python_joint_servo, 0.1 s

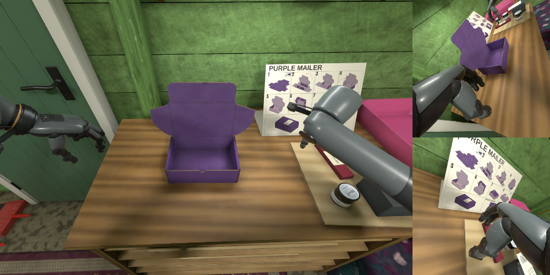R joints 23 63 -24 119 33 -91 74, 572 -338 147, 0 0 -100, 83 -56 0, 67, tips 16 5 124, 27 88 124, 6 88 125, -13 40 67. L joints 1 55 22 130 86 -92 -18, 451 322 206, 1 -1 -100, -64 77 -1, 48, tips 16 -14 123, 27 -79 124, 6 -79 125, -13 -40 67. Torso joints 623. Base. Head 0 45. Camera 132 0 581, 71 0 -71, 0 -100 0
right.servo_j([0.396, 1.108, -0.425, 2.076, 0.573, -1.589, 1.295])
right.gripper.move(0.067)
right.move_thumb(0.016, 0.005, 0.124)
right.move_index(0.027, 0.088, 0.124)
right.move_middle(0.006, 0.088, 0.125)
right.move_ring(-0.013, 0.040, 0.067)
left.servo_j([0.017, 0.954, 0.379, 2.262, 1.499, -1.611, -0.314])
left.gripper.move(0.048)
left.move_thumb(0.016, -0.014, 0.123)
left.move_index(0.027, -0.079, 0.124)
left.move_middle(0.006, -0.079, 0.125)
left.move_ring(-0.013, -0.040, 0.067)
torso.move(0.623)
base.move(0.000, 0.000, 0.000)
head.move(0.001, 0.785)

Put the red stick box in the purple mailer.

right.servo_j([0.417, 1.077, -0.423, 1.941, 0.512, -1.694, 1.454])
right.move_index(0.028, 0.089, 0.124)
left.servo_j([0.018, 0.954, 0.378, 2.261, 1.498, -1.611, -0.314])
